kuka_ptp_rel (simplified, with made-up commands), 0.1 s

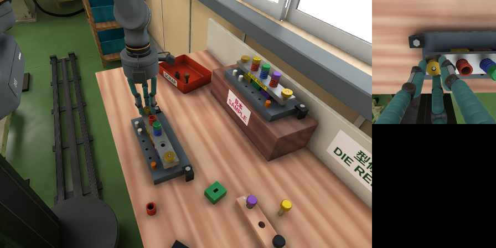R joints -62 85 48 114 -6 21 111, 450 8 81, 0 0 -100, 66 -75 0, 27. Torso joints 865. Base. Camera 336 -571 580, 28 65 -70, 92 -39 1

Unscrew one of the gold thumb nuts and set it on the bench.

PTP_REL {A1 1.24, A2 -1.18, A3 -0.25, A4 0.84, A5 0.56, A6 -0.63, A7 -12.08}
GRIP(21.5)
